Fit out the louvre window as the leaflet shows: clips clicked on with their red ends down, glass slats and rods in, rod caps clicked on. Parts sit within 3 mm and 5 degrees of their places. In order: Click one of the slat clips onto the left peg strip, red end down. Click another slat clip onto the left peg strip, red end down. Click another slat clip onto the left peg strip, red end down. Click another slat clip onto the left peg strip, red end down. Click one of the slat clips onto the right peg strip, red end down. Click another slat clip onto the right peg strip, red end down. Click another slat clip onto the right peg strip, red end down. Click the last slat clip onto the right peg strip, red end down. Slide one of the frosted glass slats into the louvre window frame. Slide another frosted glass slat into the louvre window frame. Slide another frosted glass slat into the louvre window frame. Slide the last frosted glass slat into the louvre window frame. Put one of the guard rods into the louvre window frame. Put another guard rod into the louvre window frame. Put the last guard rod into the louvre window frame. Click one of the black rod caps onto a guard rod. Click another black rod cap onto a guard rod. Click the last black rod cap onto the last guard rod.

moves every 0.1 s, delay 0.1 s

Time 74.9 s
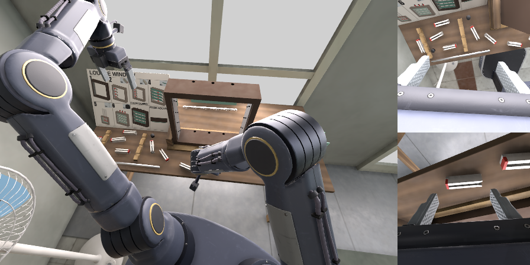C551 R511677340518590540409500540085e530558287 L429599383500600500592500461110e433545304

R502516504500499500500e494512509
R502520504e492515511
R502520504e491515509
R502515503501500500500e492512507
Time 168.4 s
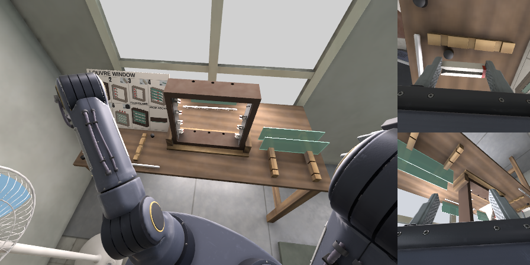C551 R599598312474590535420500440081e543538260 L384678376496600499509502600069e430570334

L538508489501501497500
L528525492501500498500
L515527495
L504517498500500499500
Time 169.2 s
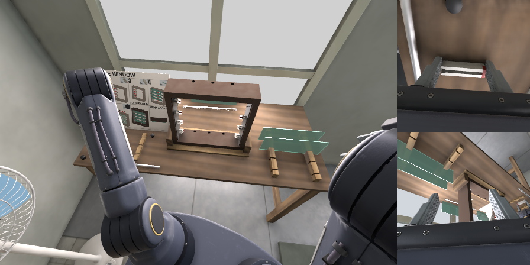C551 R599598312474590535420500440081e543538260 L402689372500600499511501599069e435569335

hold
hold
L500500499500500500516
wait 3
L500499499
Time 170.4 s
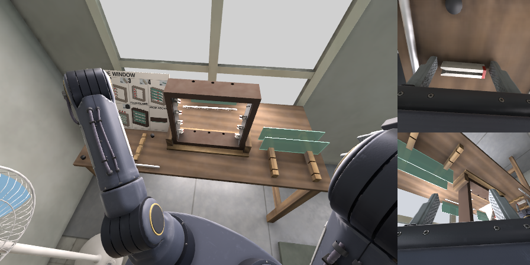C551 R599598312474590535420500440081e543538260 L402688372501600499511501599085e434569335

L507469495498500500500
L513464493495499500500
L520459489493498500500
L525458485492499499500
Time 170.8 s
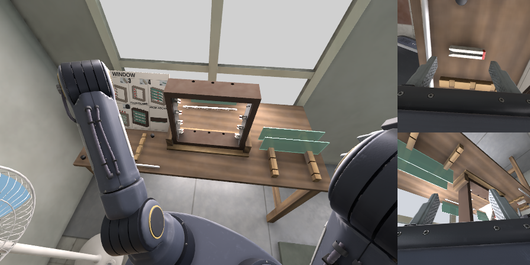C551 R599598312474590535420500440081e543538260 L406674370500600495510505599085e439561330

L529461481493499496500
L530470480496500491500
L522483485500501486500
L510497492502501482500
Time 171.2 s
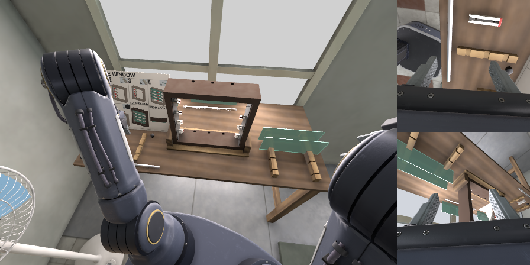C551 R598598312474590535420500440081e542538261 L418660362510599487511512599085e443551320

L493506500503500481500
L479511508504500482500
L469514515504499483500
L464517519503499485500
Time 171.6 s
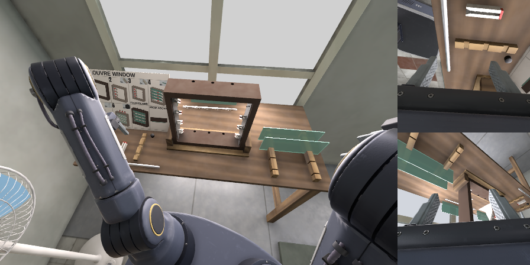C551 R599598312474590535420500440081e543538261 L413663364536593492513504599085e434556322

L468521517501499488500
L478523512500498490500
L491522507500499492500
L499519502500499494500
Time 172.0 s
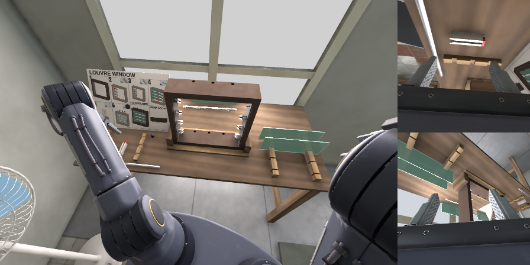C551 R599598312474590535420500440081e543538260 L401672371552585493511501599085e420575331

L502511500
hold
hold
hold
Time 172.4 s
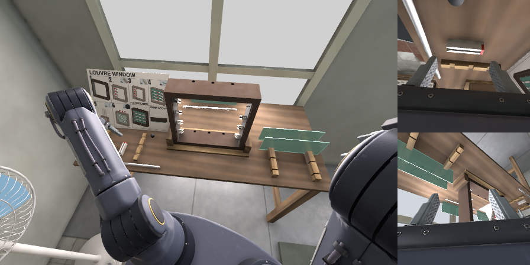C551 R599598312474590535420500440081e543538260 L401676371555583493511501599085e417582333

L503507500501500500500
L505515500
L506520499
L506519498
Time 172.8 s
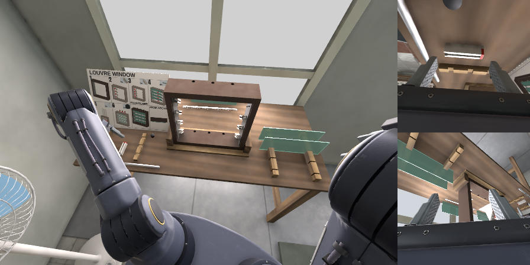C551 R599598312474590535420500440081e543538260 L403681372556583494511500599085e417583334

L505515498
L503509499
L502503499
hold
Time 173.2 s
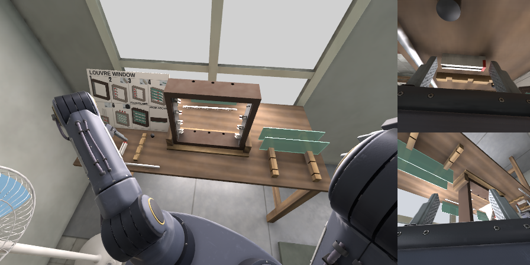C551 R599598312474590535420500440081e543538260 L404687371556583494511500599085e416587336

hold
L500499499500500500460
L500499499500500500460
L501499499500500500460
L501499499500500500460
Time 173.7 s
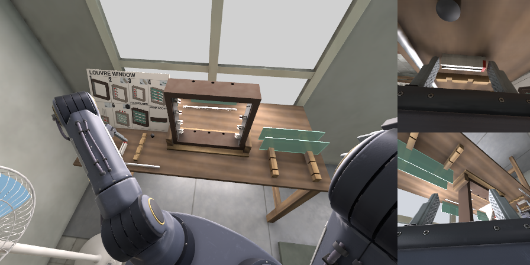C551 R599598312474590535420500440081e543538260 L405687371556583494511500599071e416587336

L500499499500500500490
L500499499500500500490
L500499499500500500490
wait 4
L501492499
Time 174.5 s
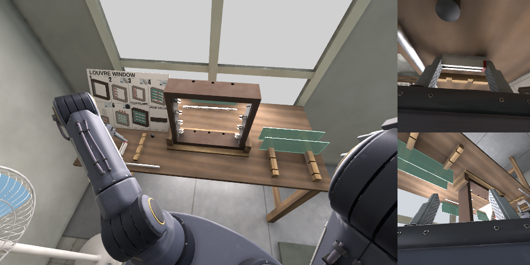C551 R599598312474590535420500440081e543538260 L405687372556583494511500599069e416587336

L503484498
L512473498496498499500
L523466497492495497500
L533471496489493495500
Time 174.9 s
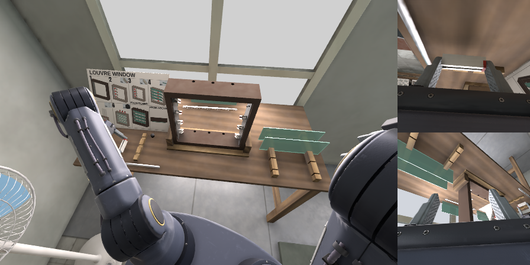C551 R599598312474590535420500440081e543538260 L408679371557582492508504600069e418582335

L542480495487491494500
L546486495487490494500
L547488494488489494500
L548489493489489493500
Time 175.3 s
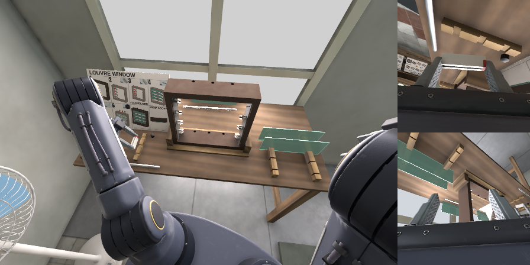C551 R599598312474590535420500440081e543538260 L426671369565575486495523597069e425574334

L549490492490489493500
L550491491490488492500
L550490490492487491500
L551489489494487491500e510486494
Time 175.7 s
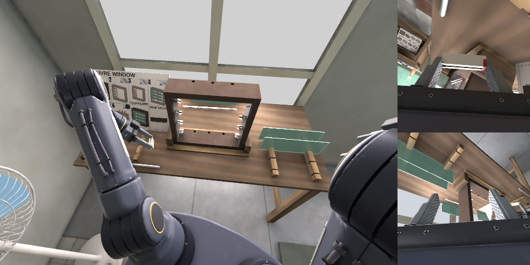C551 R599598312474590535420500440081e543538260 L448667366575565487482539590069e431568333

L549488488496487490500e509486493
L550487488497487489500
L547486488499488488500
L545484489500488488500
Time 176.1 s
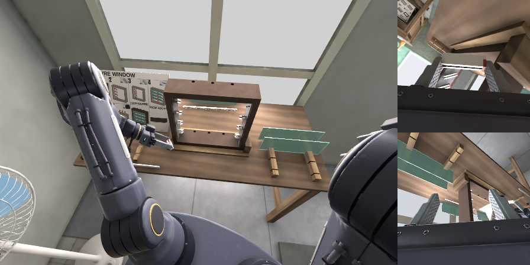C551 R599598312474590535420500440081e542538260 L470662361586552500471548583069e434562330

L546483490501488487500
L543482492502490486500
L542481494502491485500
L541480497502491485500
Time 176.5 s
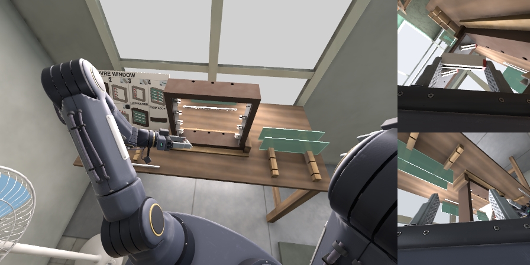C551 R599598312474590535420500440081e542538261 L489655358593533515468553578069e434560327

L541479501502492484500
L540477505502493484500
L540475509501494483500
L539473513501496482500
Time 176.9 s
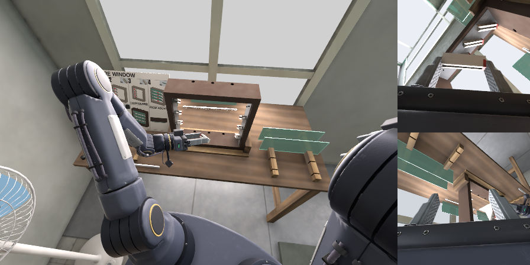C551 R599598312474590535420500440081e542538261 L507646359596510527472559576069e435563331

L537473517500497483500
L537473521499498483500
L536473523498499483500
L535473524498500483500
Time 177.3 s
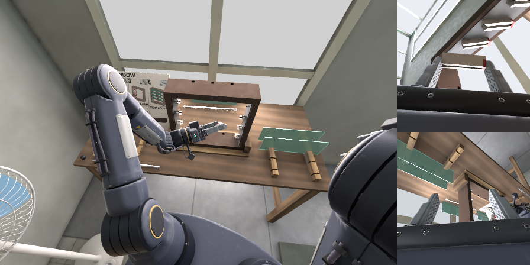C551 R599598312474590535420500440081e542538261 L524634367594486531486565574069e440569338

L534474524498501484500
L530479520497502486500
L524484514497502488500
L518489509498501491500
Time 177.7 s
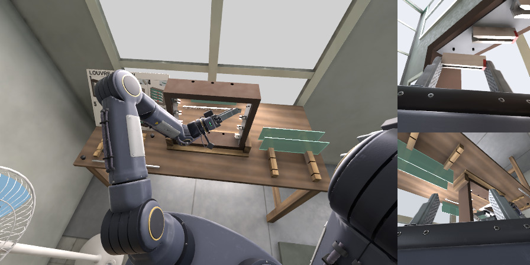C551 R598598312474590535420500440081e542538260 L538625377589466530502570571069e446577344

L514494504499500494500
L507497501
hold
hold
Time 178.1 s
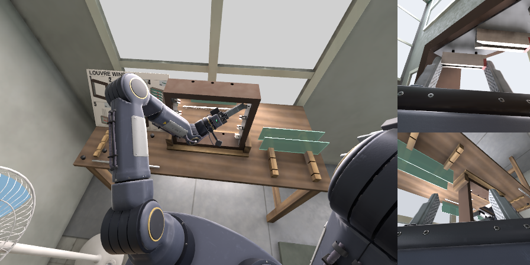C551 R598598312474590535420500440081e542538260 L543622379587460530508571570069e449582347

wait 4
L499499499
hold
hold
hold
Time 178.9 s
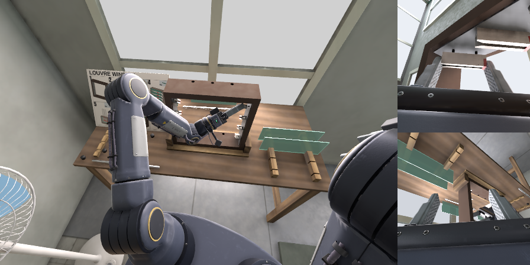C551 R598598312474590535420500440081e542538260 L543622379587460530508571570069e449581347

L501499499500501501500
L503498500500502501500e505496499
L505498500
L507499499
L509499498
